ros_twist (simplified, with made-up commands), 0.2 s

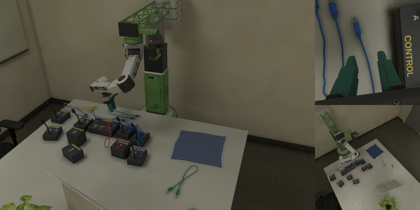R 531 -118 111, -1 27 -96, 100 3 0, 34. Base. Camera 2242 920 1314, -80 -31 -51, -35 94 -3

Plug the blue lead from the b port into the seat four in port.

twist: {linear: {x: -0.031, y: 0.036, z: -0.041}, angular: {x: 1.07, y: 0.05, z: 0.05}}
gripper: {position: 0.034}
cmd_vel: {linear: {x: 0.000, y: 0.000}, angular: {z: 0.00}}
